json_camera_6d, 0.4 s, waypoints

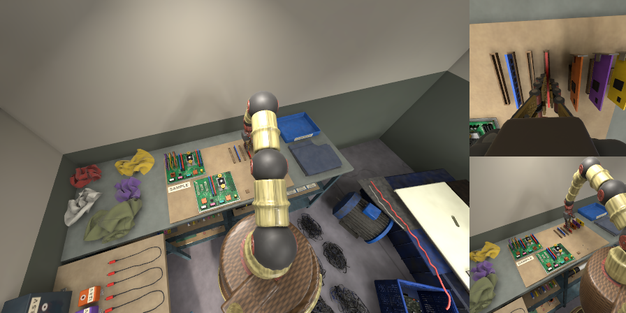R 94 -58 1266, 0 58 81, 95 -25 17, 4. Base. Camera 1045, 0 -58 -81
{"arm": {"position": [0.094, -0.058, 1.266], "rotation": [-0.302, -0.774, 0.557, 0.953, -0.246, 0.175], "gripper": 0.004}, "base": [0.000, 0.000, 0.000]}

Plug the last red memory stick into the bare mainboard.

{"arm": {"position": [0.079, -0.056, 1.219], "rotation": [-0.301, -0.774, 0.557, 0.954, -0.246, 0.174], "gripper": 0.000}, "base": [0.000, 0.000, 0.000]}
